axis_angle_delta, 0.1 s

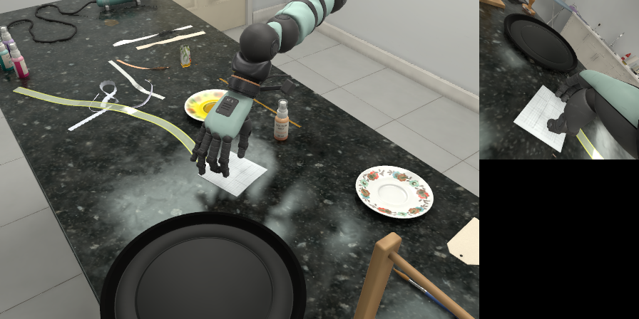R 533 250 36, 1 0 -100, 94 35 1, 48, tips 15 17 124, 24 81 126, 5 79 125, -16 106 122, -40 102 103. Base. Camera 908 834 624, -43 -63 -65, -83 56 -1

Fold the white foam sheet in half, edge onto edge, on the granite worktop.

gripper: 4.5; thumb: 0.0 0.0 0.0; index: 0.0 -0.4 -0.1; middle: 0.0 -0.1 0.0; ring: 0.0 0.0 0.0
base: 0.0 0.0 0.0
